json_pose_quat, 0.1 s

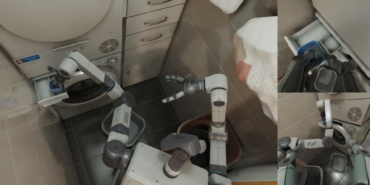R 508 141 1114, -23 83 -50, 96 12 -23, 126, tips 0 -75 146, 12 74 147, -12 74 147. L 414 748 887, -3 47 -88, 100 7 0, 1, tips 0 8 144, 12 -12 147, -12 -10 146. Camera 25 193 1998, 42 7 -91, 37 -92 10
{"right": {"position": [0.508, 0.141, 1.114], "rotation": [0.434, -0.615, -0.611, -0.246], "gripper": 0.126, "thumb": [0.000, -0.075, 0.146], "index": [0.012, 0.074, 0.147], "middle": [-0.012, 0.074, 0.147]}, "left": {"position": [0.414, 0.748, 0.887], "rotation": [0.177, -0.661, -0.710, -0.166], "gripper": 0.001, "thumb": [0.000, 0.008, 0.144], "index": [0.012, -0.012, 0.147], "middle": [-0.012, -0.010, 0.146]}}

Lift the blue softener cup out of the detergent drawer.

{"right": {"position": [0.508, 0.141, 1.113]}, "left": {"position": [0.414, 0.748, 0.888], "gripper": 0.000, "thumb": [0.000, -0.011, 0.134], "index": [0.012, 0.008, 0.138], "middle": [-0.012, 0.006, 0.139]}}
